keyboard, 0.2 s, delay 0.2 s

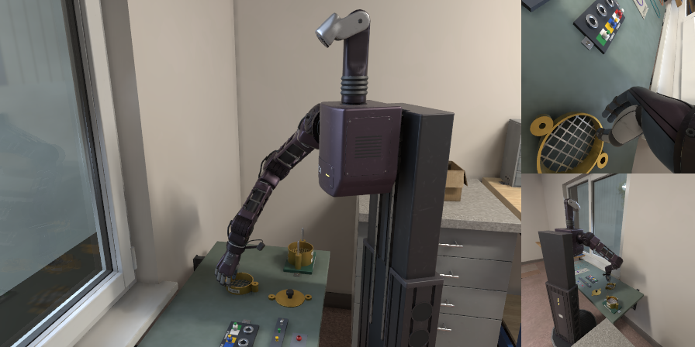R -117 722 1158, -4 90 43, -50 35 -79, 18, tips 12 24 104, 17 55 105, 3 55 105, -10 56 102, -23 57 92. Base. Camera 776, -1 28 96, 100 2 0

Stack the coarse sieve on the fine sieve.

> f3
